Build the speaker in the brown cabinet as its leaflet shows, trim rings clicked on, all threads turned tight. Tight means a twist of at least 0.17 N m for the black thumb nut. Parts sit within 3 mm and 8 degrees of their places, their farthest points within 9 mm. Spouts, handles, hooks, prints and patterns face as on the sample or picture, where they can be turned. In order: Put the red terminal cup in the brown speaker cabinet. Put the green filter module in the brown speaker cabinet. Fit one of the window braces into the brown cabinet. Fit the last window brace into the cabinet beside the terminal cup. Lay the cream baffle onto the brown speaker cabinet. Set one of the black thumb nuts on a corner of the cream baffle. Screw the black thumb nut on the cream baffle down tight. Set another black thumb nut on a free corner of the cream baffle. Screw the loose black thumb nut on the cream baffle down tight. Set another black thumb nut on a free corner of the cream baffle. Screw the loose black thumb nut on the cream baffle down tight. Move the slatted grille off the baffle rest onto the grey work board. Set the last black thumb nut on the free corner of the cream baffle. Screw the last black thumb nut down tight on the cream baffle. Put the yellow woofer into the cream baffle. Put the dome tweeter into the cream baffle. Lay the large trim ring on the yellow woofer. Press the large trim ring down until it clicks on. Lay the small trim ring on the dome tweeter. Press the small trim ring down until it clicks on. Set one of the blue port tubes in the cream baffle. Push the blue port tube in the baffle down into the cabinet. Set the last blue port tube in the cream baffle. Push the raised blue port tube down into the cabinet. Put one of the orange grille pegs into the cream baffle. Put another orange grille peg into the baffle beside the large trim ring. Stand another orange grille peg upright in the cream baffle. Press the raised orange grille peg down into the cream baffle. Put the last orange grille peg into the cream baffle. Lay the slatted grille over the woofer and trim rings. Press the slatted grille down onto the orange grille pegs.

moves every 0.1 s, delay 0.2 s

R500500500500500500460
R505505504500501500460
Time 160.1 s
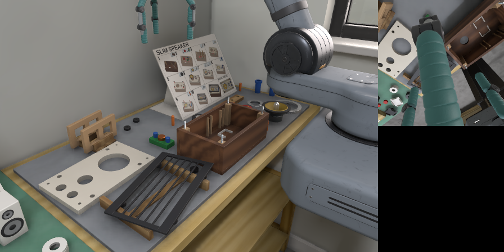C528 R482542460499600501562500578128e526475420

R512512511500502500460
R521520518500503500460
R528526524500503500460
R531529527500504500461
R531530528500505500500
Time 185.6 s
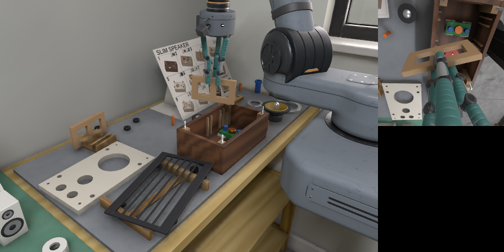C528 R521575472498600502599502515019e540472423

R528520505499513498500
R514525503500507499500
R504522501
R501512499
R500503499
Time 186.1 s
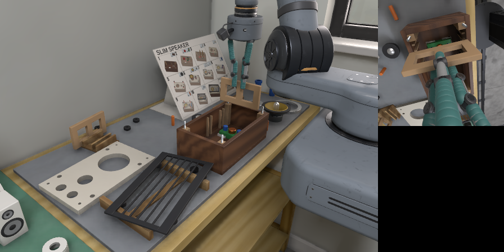C528 R540581475500600500599500485019e547473428

hold
hold
hold
R500501500
R501503499500501500500
R501505499
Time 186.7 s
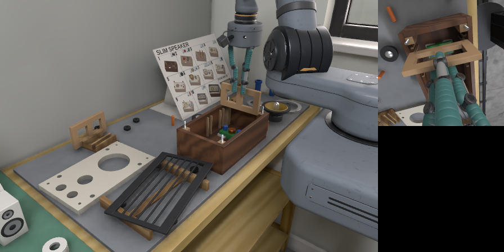C528 R540584475500600501599500485019e547474429

R500505499
R500505500
R500505500
R500506500
R500506500
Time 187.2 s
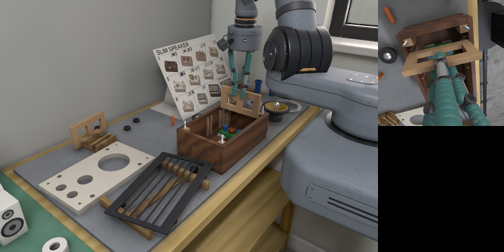C528 R540587475500600501599500484019e546475431

R500505500
R500505500
hold
R500501500
hold
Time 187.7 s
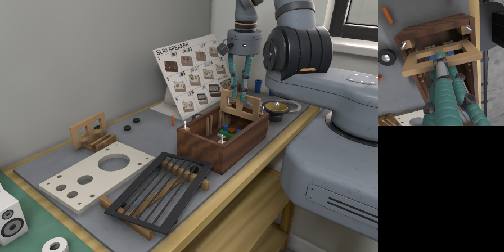C528 R540590475500600501599500484019e546476432

hold
R500507500
R500513500
R500516500
R500516500
R500516499
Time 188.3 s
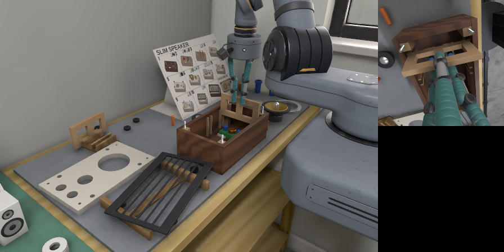C528 R540594475500600501599500484019e546477434

R500516499
R500515500
R500515500
R501512500
R501509500
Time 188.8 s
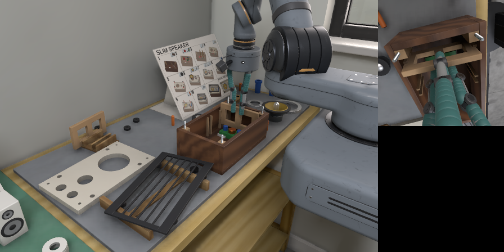C528 R540603475500600501599500484019e545481440

hold
R500501500
hold
hold
R500500500
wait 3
R500500500500500500511
hold
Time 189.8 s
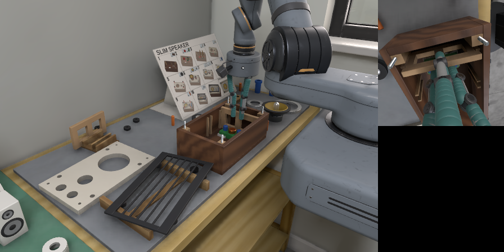C528 R540606475500600501599500484019e544483442

hold
hold
hold
hold
R500496500
R500485500
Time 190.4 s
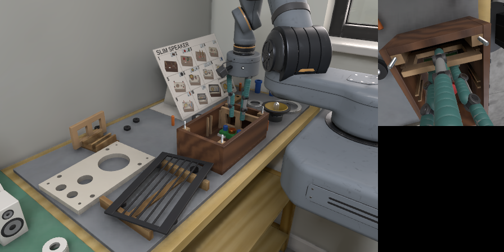C528 R540606475500600501599500484030e544483442

R495475500500498500500
R485472499500494500500
R472478498501488501518
R457490497502482502500
R448500496502478503500
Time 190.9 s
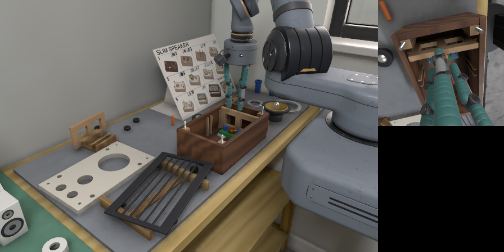C528 R536596475500600501599501490030e544479436

R444504495502477503500
R444504496503477504500
R444504496504477504500
R445503495504476503500
R444503495504476503500
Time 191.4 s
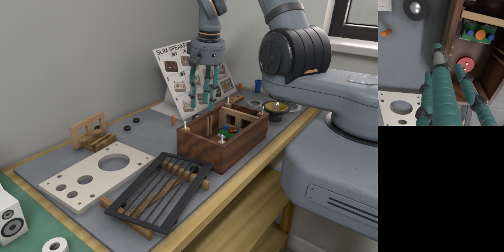C528 R508596472494600504595505530048e531480432

R445503496505477503500
R445504496505477503500
R445503496505477503500
R445503496506477503500
R445503496506477503500
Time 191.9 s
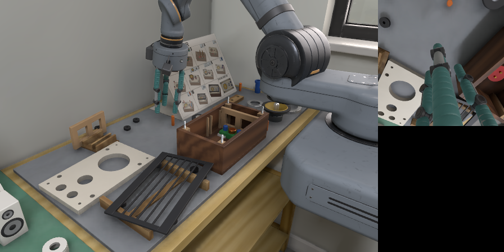C528 R478597470487599508573504569048e517485430

R444503496506478502500
R444503497507478502500
R444504496507477502500
R445503496507477502500
R445503497508478502500
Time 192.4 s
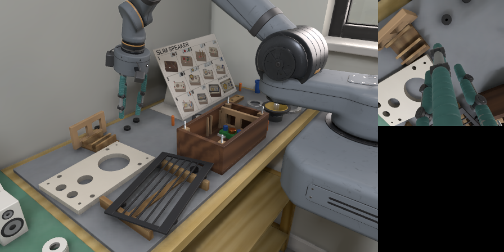C528 R448599467480597512538496592048e502495427

R450503497507480502500
R461502497506484501500
R475501500504490501500
R489500501
R498500502501499501500
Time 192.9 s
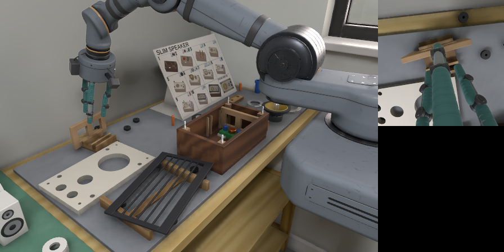C528 R423600465475596515503485599048e490510425

hold
hold
R497508502
R495515503500500501500
R495517503
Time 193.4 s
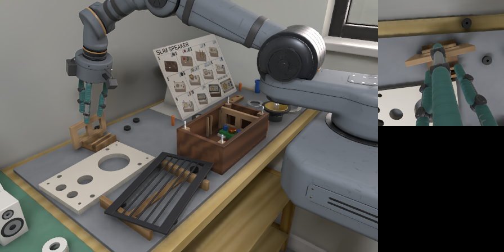C528 R421601465474595516501484599048e489513424

R496513503500500501465
R498508502
hold
hold
hold
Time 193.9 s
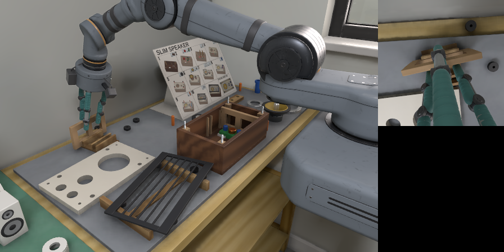C528 R419607466473595516501484599039e487519426

hold
hold
hold
hold
hold
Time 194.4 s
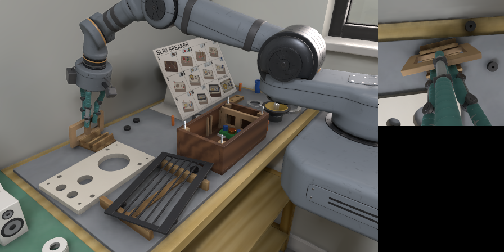C528 R419606466473595516501484599022e487519426

R499502502501500500500
R501493499
R506478496501500501492
R515464494500503501504
R526456493498507500500
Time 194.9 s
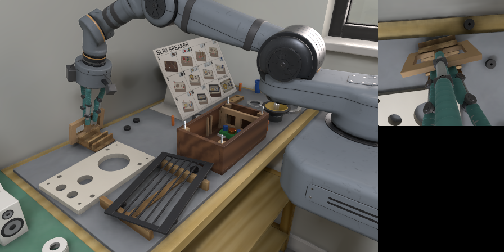C528 R420604466474595515502484599020e488518426

R539465495495513499500
R548478497492520499500
R554487498491524499500
R556490498491526498500
R557491498491526497500
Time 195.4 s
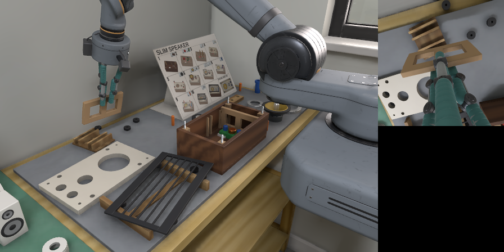C528 R438587463475596515525491597019e499495422

R556491498492526497500
R556491498492526497500
R556491498493527497500
R557491499493527497500
R557491499493527497500
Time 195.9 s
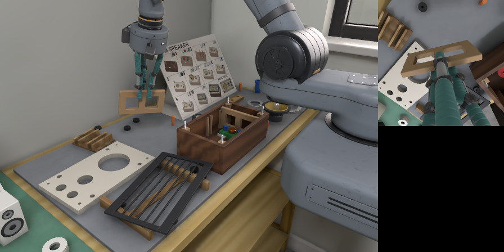C528 R468582462484598510566503575019e515481420

R556490499494527496500
R556490499494526496500
R556491498495527496500
R556491498495527496500e521492491
R556491498496527495500
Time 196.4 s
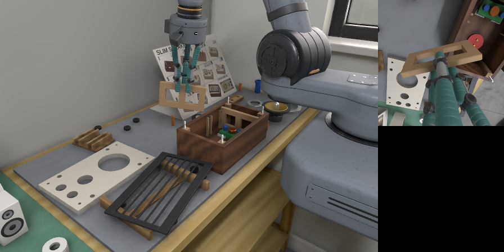C528 R498577462491599506594506535019e530473417

R554493498496526495500
R546505499497522496500
R536518500497517497500
R521524501498510497500
R508523500
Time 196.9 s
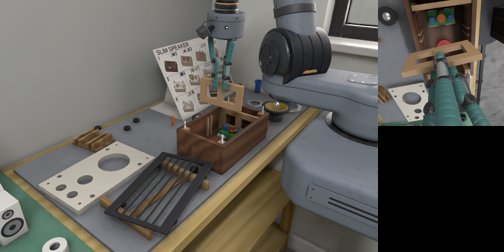C528 R525577461499600502600502490019e541469413

R501514499
hold
hold
hold
hold
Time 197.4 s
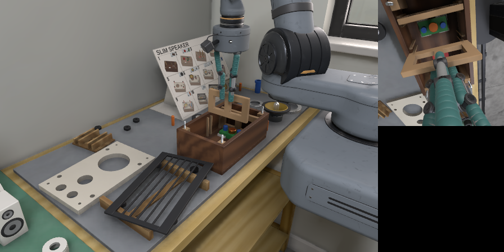C528 R529584461501600500599499485019e540471419

hold
R500501500500501500500
R500503500
R499505500
R499506499501500499500
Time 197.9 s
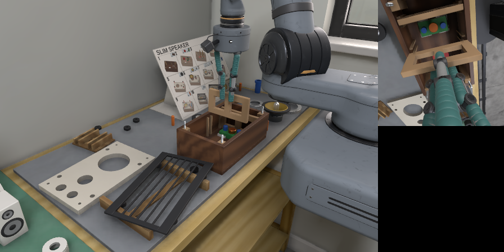C528 R529585461501600500599499484019e540471419

R500506499
R500505499500500500500
R500505500
R500506501
R500506500
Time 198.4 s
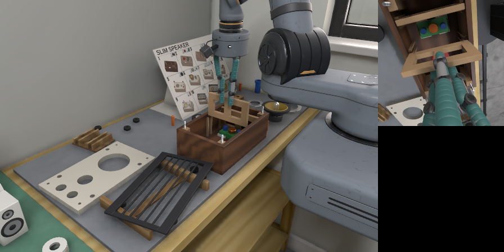C528 R528588460501600501599499484019e539472420

R500505499
R500505500
hold
R500501500
hold
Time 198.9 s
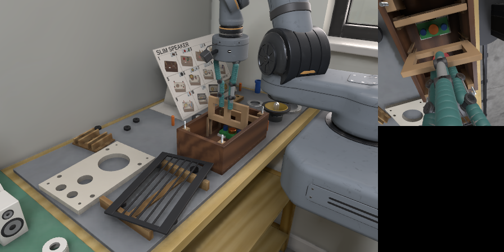C528 R528591461501600501599499484019e539473423

hold
R500507500
R500513500
R500516500
R500516500
R500516500
